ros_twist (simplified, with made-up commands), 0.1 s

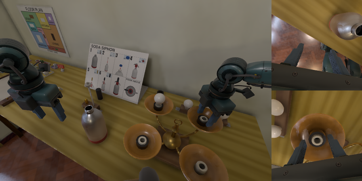R 441 -236 148, 1 0 -100, -98 -21 -1, 54. L 346 306 212, 2 1 -100, -4 -100 -1, 65. Base. Camera 115 7 530, 77 7 -63, 9 -100 0

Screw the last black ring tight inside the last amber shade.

right_twist: {linear: {x: -0.042, y: -0.105, z: 0.132}, angular: {x: 0.00, y: -0.01, z: 0.58}}
right_gripper: {position: 0.054}
left_twist: {linear: {x: 0.209, y: 0.063, z: 0.043}, angular: {x: 0.12, y: -0.22, z: 0.54}}
left_gripper: {position: 0.065}
cmd_vel: {linear: {x: 0.000, y: 0.000}, angular: {z: 0.00}}
